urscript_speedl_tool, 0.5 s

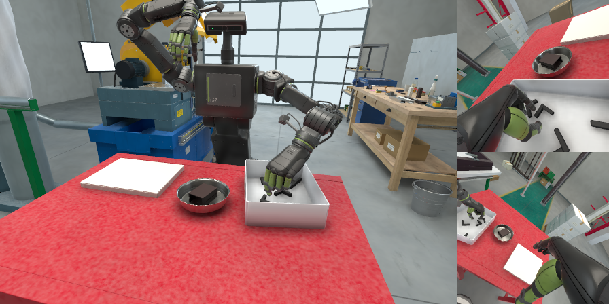R -135 9 913, 0 100 0, -22 0 -97, 96, tips 15 -12 123, 21 106 124, 4 106 125, -13 107 122, -28 104 102. L 136 350 609, -8 99 10, 79 1 61, 13, tips 15 -27 124, 15 -66 125, 7 -43 74, -10 -40 66, -21 -39 60. Camera 399, 1 36 93, 100 -1 0

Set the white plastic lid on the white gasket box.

speedl(in_tool([0.001, 0.000, 0.000, 0.00, 0.00, 0.00]), a=5) # right
rq_move(0) # right
set_thumb([0.000, 0.000, 0.000]) # right
set_index([0.000, 0.000, 0.000]) # right
set_middle([0.000, 0.000, 0.000]) # right
set_ring([0.000, 0.000, 0.000]) # right
set_little([0.000, 0.000, 0.000]) # right
speedl(in_tool([0.034, 0.141, 0.001, -0.01, -0.22, 0.00]), a=5) # left
rq_move(222) # left
set_thumb([0.000, 0.000, 0.000]) # left
set_index([0.000, 0.000, 0.000]) # left
set_middle([0.000, 0.000, 0.000]) # left
set_ring([0.000, 0.000, 0.000]) # left
set_little([0.000, 0.000, 0.000]) # left
